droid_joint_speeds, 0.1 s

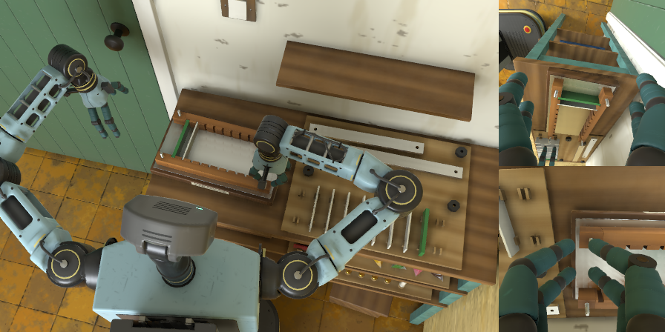R joints 105 56 -96 126 101 -90 -9, 377 -170 112, -1 1 -100, 21 98 1, 13, tips 19 -15 131, 19 15 131, -19 15 131, -19 -15 131. L joints 103 54 -88 87 -71 95 35, 512 246 185, -1 -24 -97, 100 -1 0, 112, tips 19 66 131, 19 -66 131, -19 -66 131, -19 66 131. Torso joints 577. Base. Camera -209 -183 1409, 43 5 -90, 5 -100 -3

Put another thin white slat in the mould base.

[-0.03, 0.94, -0.05, 0.44, -0.16, -0.11, -0.48, 0.88, 0.000, 0.000, 0.000, 0.000, 0.000, 0.000, 0.000, 0.000, 0.000, 0.000, 0.000, 0.000, 0.00, 0.00, 0.00, 0.00, 0.00, -0.01, 0.00, 0.00, 0.000, 0.000, 0.000, 0.000, 0.000, 0.000, 0.000, 0.000, 0.000, 0.000, 0.000, 0.000, 0.002, 0.000, 0.000, 0.00]
